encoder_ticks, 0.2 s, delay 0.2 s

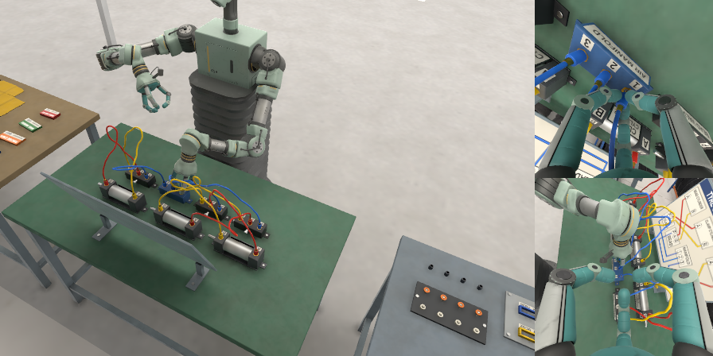R joints 73 48 -53 128 -118 78 -100, 462 -72 350, 33 70 -64, 90 -43 0, 27, tips 0 -22 133, 19 11 133, -19 11 132. L joints 41 10 -38 92 69 -124 64, 572 72 64, 32 -10 -94, -88 33 -33, 9, tips 0 11 144, 11 -6 145, -13 -7 146. Torso joints 437. Base. Camera 1390 814 1234, -64 -28 -71, -45 89 6
2875,2594,1441,3502,711,2940,910,27,0,-22,133,19,11,133,-19,11,132,2510,2161,1619,3098,2836,639,2771,9,0,11,144,11,-6,145,-13,-7,146,437,0,0,2048

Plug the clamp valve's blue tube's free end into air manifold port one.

2875,2593,1441,3499,712,2940,908,27,0,-21,133,19,11,133,-18,10,133,2497,2164,1611,3079,2802,684,2740,22,0,-12,129,-20,12,119,19,11,119,436,0,0,2048
